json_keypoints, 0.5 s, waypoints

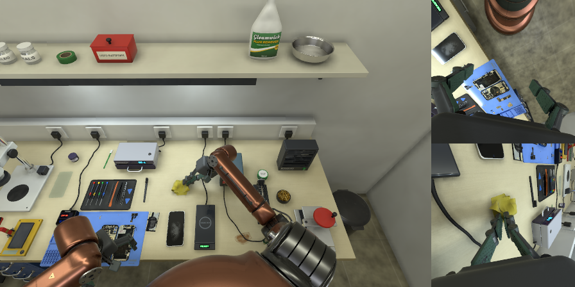R 566 -369 34, 45 50 -74, 50 55 67, 7. L 427 44 173, 0 0 -100, 0 100 0, 138. Camera 65 -55 991, 46 -46 -76, -71 -70 0
{"right": {"points": [512.0, -428.5, 123.7, 558.9, -376.4, 25.3, 572.4, -361.5, 43.3]}, "left": {"points": [427.0, 44.4, 292.7, 426.9, 123.4, 172.7, 427.0, -34.5, 172.6]}}

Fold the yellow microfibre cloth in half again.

{"right": {"points": [511.6, -428.1, 123.0, 553.8, -381.5, 18.2, 576.6, -356.3, 48.6]}, "left": {"points": [427.0, 44.5, 292.7, 426.9, 123.5, 172.8, 427.0, -34.5, 172.7]}}
